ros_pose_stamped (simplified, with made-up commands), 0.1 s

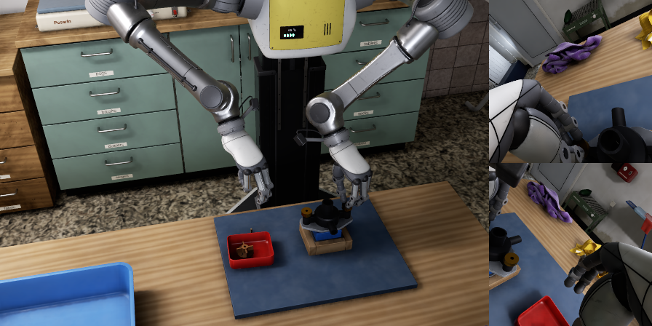R 590 -229 200, 0 0 -100, 92 39 0, 59, tips 12 13 134, 26 88 135, 7 89 135, -11 43 71. L 601 2 140, 0 0 -100, -85 -53 0, 6, tips 17 -39 134, 25 -61 135, 7 -61 135, -11 -43 71. Base. Camera 1642 -366 1061, -80 9 -59, 13 99 -3
right_pose: {position: {x: 0.5905, y: -0.2292, z: 0.1995}, orientation: {x: -0.554, y: -0.832, z: -0.002, w: 0.000}}
right_gripper: {position: 0.0592}
right_thumb: {thumb_x: 0.0125, thumb_y: 0.0134, thumb_z: 0.1338}
right_index: {index_x: 0.0257, index_y: 0.0884, index_z: 0.1353}
right_middle: {middle_x: 0.0069, middle_y: 0.0892, middle_z: 0.1353}
right_ring: {ring_x: -0.0108, ring_y: 0.0433, ring_z: 0.0710}
left_pose: {position: {x: 0.6015, y: 0.0021, z: 0.1400}, orientation: {x: -0.873, y: 0.487, z: -0.001, w: 0.001}}
left_gripper: {position: 0.0063}
left_thumb: {thumb_x: 0.0166, thumb_y: -0.0387, thumb_z: 0.1344}
left_index: {index_x: 0.0247, index_y: -0.0610, index_z: 0.1350}
left_middle: {middle_x: 0.0068, middle_y: -0.0613, middle_z: 0.1350}
left_ring: {ring_x: -0.0107, ring_y: -0.0431, ring_z: 0.0715}
base: {forward: 0.0000, left: 0.0000, turn_left: 0.000}

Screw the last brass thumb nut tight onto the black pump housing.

right_pose: {position: {x: 0.5908, y: -0.2294, z: 0.1991}, orientation: {x: -0.554, y: -0.832, z: -0.002, w: 0.000}}
right_gripper: {position: 0.0594}
right_thumb: {thumb_x: 0.0121, thumb_y: 0.0133, thumb_z: 0.1338}
right_index: {index_x: 0.0257, index_y: 0.0885, index_z: 0.1351}
right_middle: {middle_x: 0.0069, middle_y: 0.0891, middle_z: 0.1353}
right_ring: {ring_x: -0.0108, ring_y: 0.0433, ring_z: 0.0711}
left_pose: {position: {x: 0.6008, y: 0.0017, z: 0.1343}, orientation: {x: -0.753, y: 0.658, z: 0.002, w: -0.002}}
left_gripper: {position: 0.0075}
left_thumb: {thumb_x: 0.0164, thumb_y: -0.0388, thumb_z: 0.1348}
left_index: {index_x: 0.0260, index_y: -0.0618, index_z: 0.1351}
left_middle: {middle_x: 0.0071, middle_y: -0.0620, middle_z: 0.1353}
base: {forward: 0.0001, left: -0.0001, turn_left: 0.000}
